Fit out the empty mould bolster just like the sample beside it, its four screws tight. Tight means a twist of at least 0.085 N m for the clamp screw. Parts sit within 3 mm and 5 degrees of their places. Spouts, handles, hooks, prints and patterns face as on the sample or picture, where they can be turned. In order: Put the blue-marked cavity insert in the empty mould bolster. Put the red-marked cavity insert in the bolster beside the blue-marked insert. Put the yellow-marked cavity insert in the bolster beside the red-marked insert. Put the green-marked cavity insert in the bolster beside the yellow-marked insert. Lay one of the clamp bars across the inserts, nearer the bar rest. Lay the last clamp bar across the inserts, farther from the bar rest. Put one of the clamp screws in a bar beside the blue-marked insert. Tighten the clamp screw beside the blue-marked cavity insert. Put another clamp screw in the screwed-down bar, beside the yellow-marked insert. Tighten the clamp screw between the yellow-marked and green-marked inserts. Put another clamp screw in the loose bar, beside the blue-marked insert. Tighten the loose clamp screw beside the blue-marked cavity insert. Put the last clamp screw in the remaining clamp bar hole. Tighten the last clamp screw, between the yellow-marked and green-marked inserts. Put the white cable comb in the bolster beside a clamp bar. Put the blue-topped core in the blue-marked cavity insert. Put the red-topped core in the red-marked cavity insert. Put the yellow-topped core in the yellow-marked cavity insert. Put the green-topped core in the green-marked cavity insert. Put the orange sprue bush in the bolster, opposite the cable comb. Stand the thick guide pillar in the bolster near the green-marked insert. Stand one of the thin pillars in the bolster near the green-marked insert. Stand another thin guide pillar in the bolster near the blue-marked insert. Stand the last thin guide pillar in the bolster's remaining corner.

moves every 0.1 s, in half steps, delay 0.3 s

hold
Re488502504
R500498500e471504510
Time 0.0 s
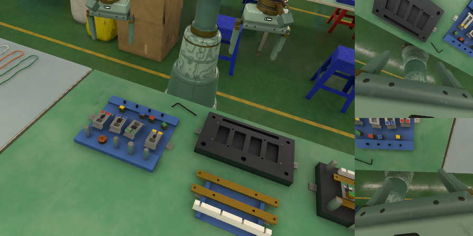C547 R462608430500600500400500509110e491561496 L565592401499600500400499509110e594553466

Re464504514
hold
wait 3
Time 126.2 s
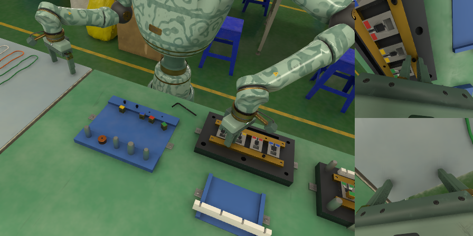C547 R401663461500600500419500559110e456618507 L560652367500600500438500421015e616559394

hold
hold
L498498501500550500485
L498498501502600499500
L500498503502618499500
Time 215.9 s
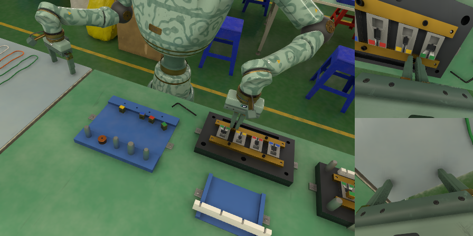C547 R400663461500600500420500559110e456617507 L567652385499600500414499551008e624580429

L504500502499620498500e508468472
L504500502499620498500
L506500500500620497500e505468469
L506500500500620497500
L504500499499620498500
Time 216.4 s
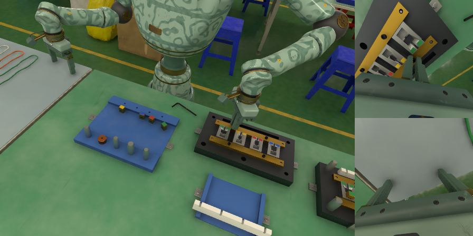C547 R400663461500600500419500559110e456617507 L567652386498600500508500600008e626572421

L504500499499620498500e500468469
L504500499499620498500
L503500497499620498500
L503500497499620498500e494466465
L502500499499620498500
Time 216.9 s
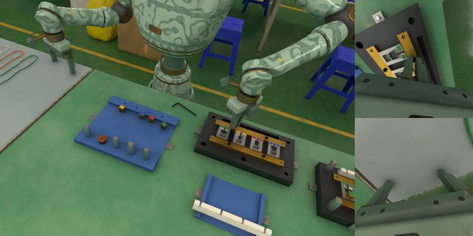C547 R401663461500600500419500559110e456618507 L568652386499600501593501537008e627563412

L502500499497618500500
L502500499498608501500e487470469
L500500500500590500500
L500500500500554500500
hold
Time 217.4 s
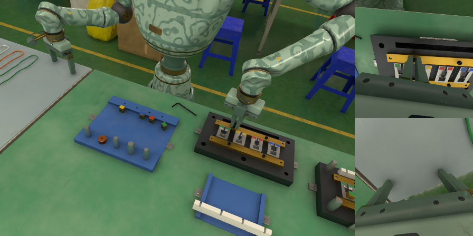C547 R401663461500600500419500559110e456618507 L568652386499600500575501434008e624554403

hold
hold
L500500500500450500510
L500498500500400500507e514530532
L500498500500382500500
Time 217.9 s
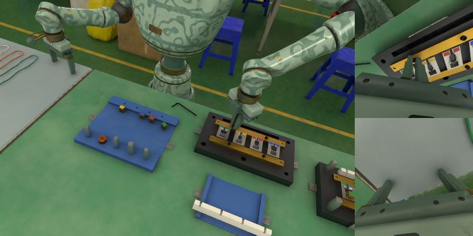C547 R401663461500600500419500559110e456618507 L568652386499600500550501413008e623552400

L500500500500382500500e512538539
L500500500500380500500
L500500500500380500500e507536536
L500500500500382500500
L500498500500382500500e503534534
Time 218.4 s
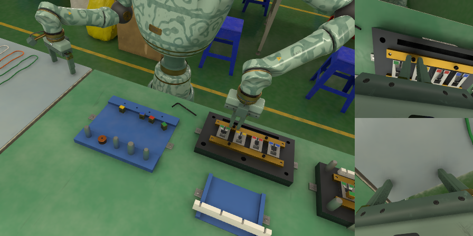C547 R401663461500600500419500559110e456617507 L568652386499600500599501487015e626560410

L501498502500382500500
L501500502500382500500e499532533
L500500500500380500500
L500500500500380500500e495534531
L500498500500382500500
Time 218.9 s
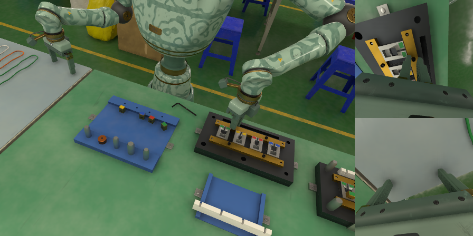C547 R401663461500600500419500559110e456618507 L568652386499600500556501583015e627569419

L498498501500382500500e490532529
L500500500500382500500
L500500500500382500500
L501500502500380500500e488532529
L500500500500380500500
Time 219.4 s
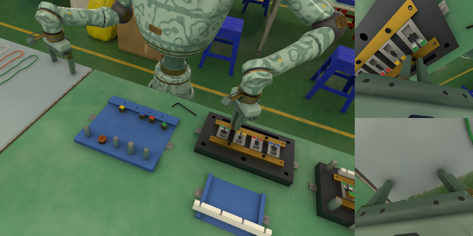C547 R401663461500600500419500559110e456617507 L568652386499600500450500587015e625578427

L500500500500382500500
L500500500500382500500e483528527
L500500500498382501500
L500500500500384500500
L500498500500394500500e483526520
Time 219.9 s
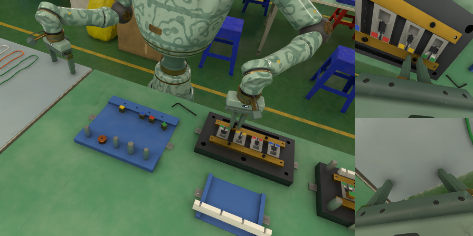C547 R401663461500600500419500559110e456617507 L568652386499600500400500493015e621586434

L500498500500410500500
L500500503500446500500
hold
L500500500
hold
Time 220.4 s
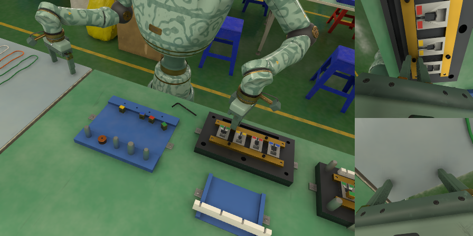C547 R401663461500600500419500559110e456618507 L568652386499600500447500415015e617592439

L500500500500508500492
L500500500500550500500
L500500500500594500500e516480484
L501500502500616500500
L501500502500620500500e519472479
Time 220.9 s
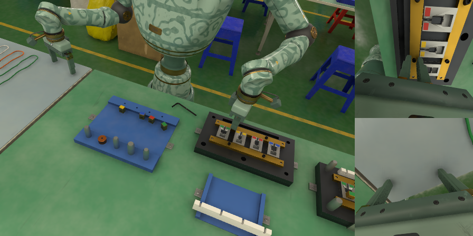C547 R401663461500600500420500559110e456617507 L568652385499600500444500417008e618590438

L503500503502618499500
L503500503502618499500e518472475
L503500503499620498500
L503500503499620498500
L503500503500620497500e512468471
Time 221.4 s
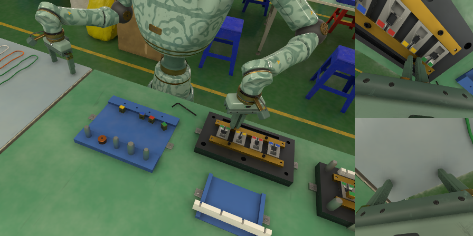C547 R401663461500600500420500559110e456617507 L568652385499600500400499509008e622583432

L504500502502620499500
L504500502502620499500e508470469
L504500502500620497500
L504500502500620497500
L504500502499620498500e505466469
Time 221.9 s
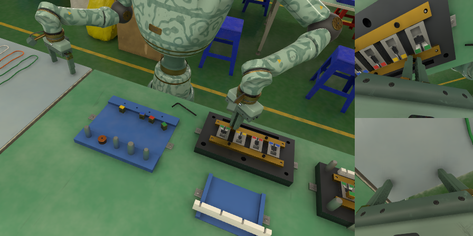C547 R400663461500600500419500559110e456617507 L567652385498600500464499593008e626575424

L506500500499620498500
L504500499499620498500e500470469
L504500499500620497500
L504500499499618498500e497466466
L503500500499620498500
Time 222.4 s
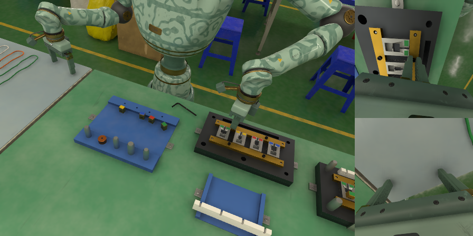C547 R400663461500600500419500559110e456617507 L567652386498600500568501573008e627567416

L502500499499620498500e494466465
L502500499499618498500
L502500499499616498500e488468463
L502500499499608498500
L500500500500590500500
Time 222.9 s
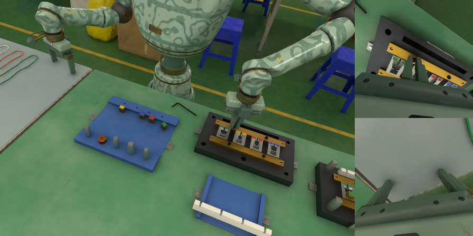C547 R401663461500600500419500559110e456617507 L568652386499600500596501472008e625557406

L500500500500552500500
L500500500500518500500
hold
L500500500500500500500
hold
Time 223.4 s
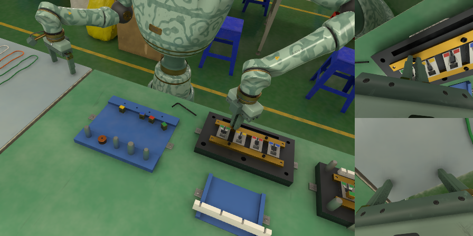C547 R401663461500600500419500559110e456617507 L568652386499600500550500414008e623551400

L500500500500492500507
L500498500500450500500e511520522
L500500500500406500500
L500500500501384502500
L500498500500380500500e512536539
L501498502500382500500
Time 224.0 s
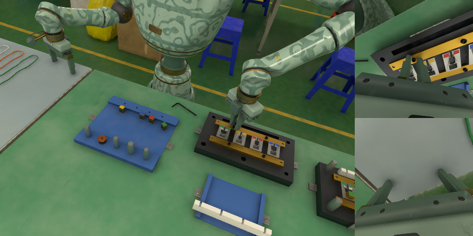C547 R400663461500600500420500559110e456618507 L568652386500600500570500428015e624555404

L500500500500382500500
L500500500500380500500e506534535
L500500500500382500500
L501500502500382500500e501534536
L500498500500382500500
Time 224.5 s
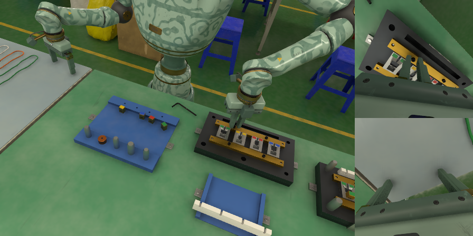C547 R401663461500600500420500559110e456617507 L568652386499600500595501531015e627564413

L500498500500380500500e496534532
L500500500500382500500
L500500500500382500500e493532529
L500500500500382500500
L500500500500380500500e490532529
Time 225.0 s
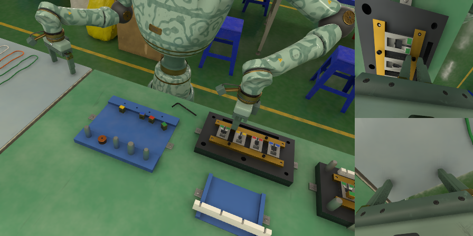C547 R401663461500600500419500559110e456617507 L568652386499600500514500599015e626573422

L500500500500380500500
L501500502500382500500e488530529
L500498500500382500500
L500498500500382500500e485530526
L500500500500382500500
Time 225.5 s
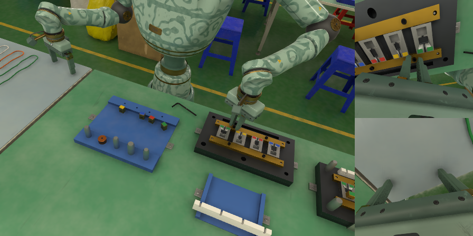C547 R401663461500600500419500559110e456617507 L568652386499600500418500557015e624581430

L500500500500380500500
L501500502500382500500e481528527
L500500503500394500500
L498500501498410501500
L500500500498446501500
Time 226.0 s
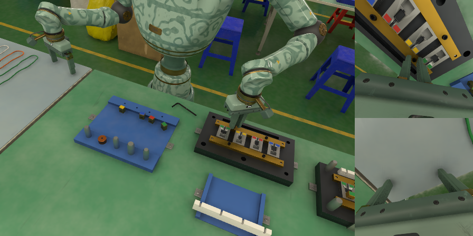C547 R401663461500600500419500559110e456617507 L568652386500600500413500451015e619589437

L500500500500482500500
hold
hold
L500498500500548500492e506492492
L500498500500594500500
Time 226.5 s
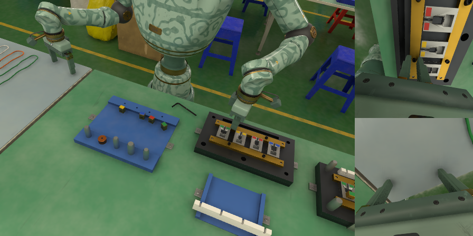C547 R401663461500600500419500559110e456617507 L568652386499600500450500414015e617592439

L501500502500612500500
L501500502500614500500e519474479
L501500502502614499497
L503500503500612497500
L503500503499612498500e515472477
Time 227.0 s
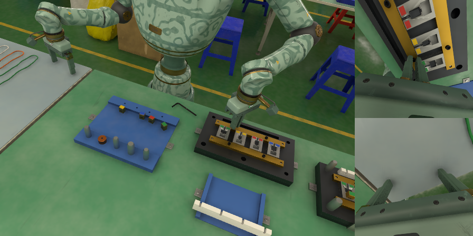C547 R401663461500600500419500559110e456617507 L568652385499600500407499462008e621587435

L503500503500614500500
L503500503502614499500e512472474
L504500502500612497500
L504500502500612497500e509472474
L504500502500614497500
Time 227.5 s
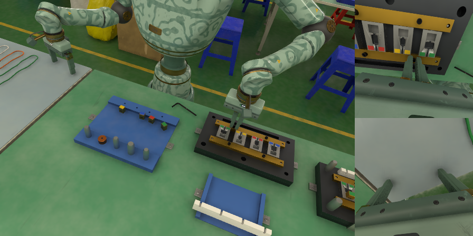C547 R400663461500600500419500559110e456618507 L567652385498600500422499562008e624579428

L504500502500614497500
L504500502500614497500e507470471
L503500500500612497500
L503500500499612498500
L503500500500614500500e502468472
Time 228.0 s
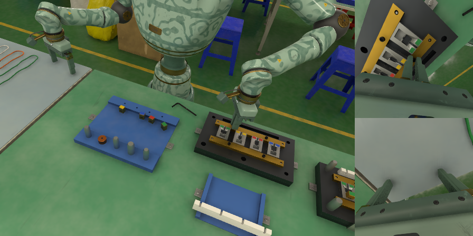C547 R400663461500600500419500559110e456618507 L567652386499600500516500599008e626571420

L503500500502610499500
L503498500500600497500
L503498500499586498500e499474477
L503498500500552500500
hold
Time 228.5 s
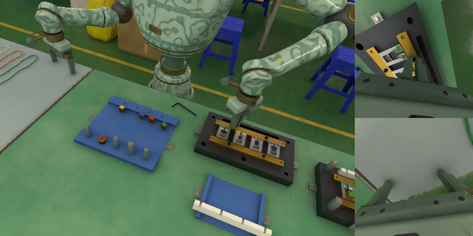C547 R401663461500600500419500559110e456618507 L568652386499600500593501537008e626563412

hold
hold
L502498499499498498505
hold
hold
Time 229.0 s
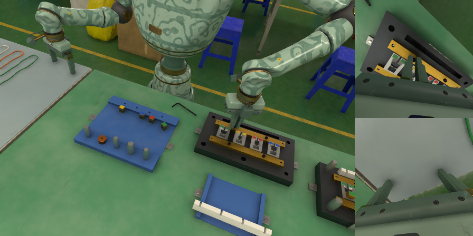C547 R400663461500600500420500559110e456618507 L568652386499600501600501506008e626561410

L500500500500500500500
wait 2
L500498503
L499498508
L499498508
hold
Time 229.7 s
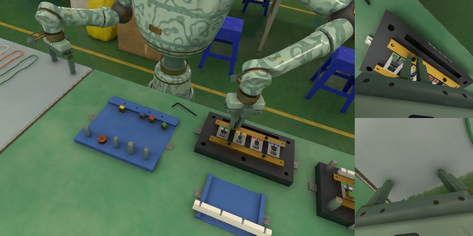C547 R401663461500600500419500559110e456618507 L568652386499600500600501507013e626561410

L498502501
L500504500
hold
hold
L500500503
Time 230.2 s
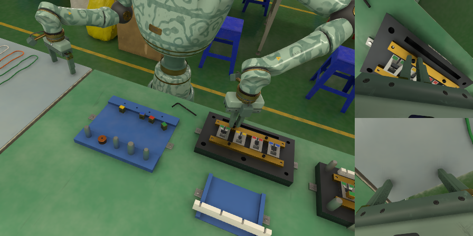C547 R401663461500600500419500559110e456618507 L568652387500600500600500507013e626561411

hold
L500500500
L500500500500500500487
hold
hold
hold
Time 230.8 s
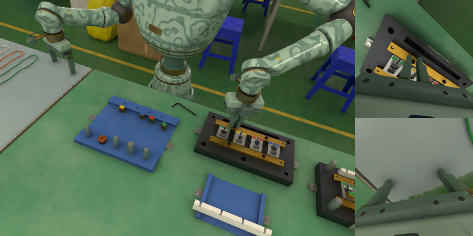C547 R401663461500600500419500559110e456618507 L568652387499600500600501507013e626562411

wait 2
L503500500502530499500
L503500500502560499500e497482481
L503500500500570500500
L503500500500570500500
L503500500500564500500
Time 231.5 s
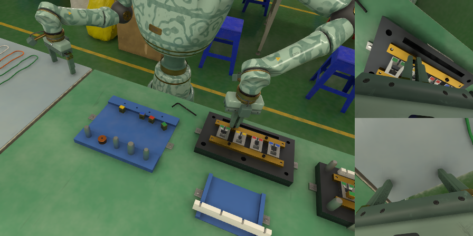C547 R401663461500600500419500559110e456618507 L568652387500600500599500485008e626560409

L503500500500554500500e496484485
L502500499500534500500
hold
hold
L500500500500502500510
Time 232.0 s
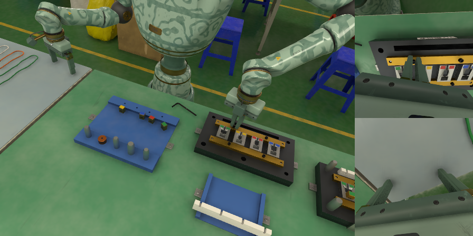C547 R401663461500600500419500559110e456618507 L569652387499600500579501439008e625555404

L500500500500500500506
hold
hold
hold
hold
